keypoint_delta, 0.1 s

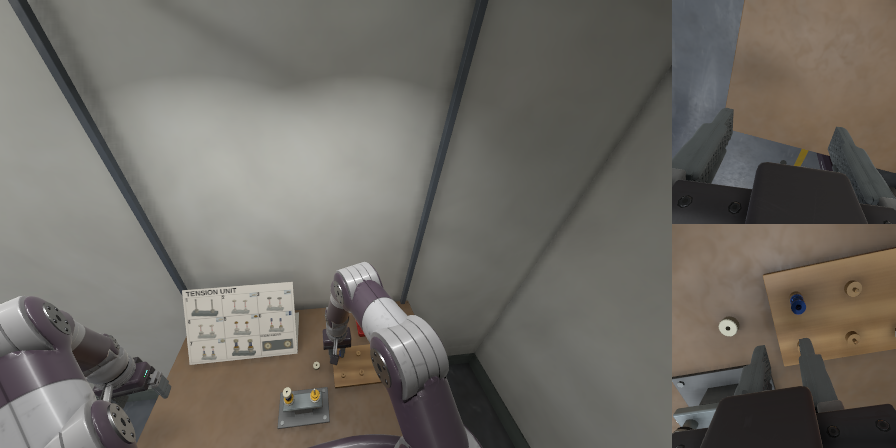R 4 856 419, 0 100 -2, 100 0 10, 30. L -515 722 241, 0 100 0, 97 0 23, 94. Base. Camera 959, 0 56 83, 100 0 0

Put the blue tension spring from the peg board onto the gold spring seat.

R515526525500501502500500502 L500500500500500500500500500 B500500500
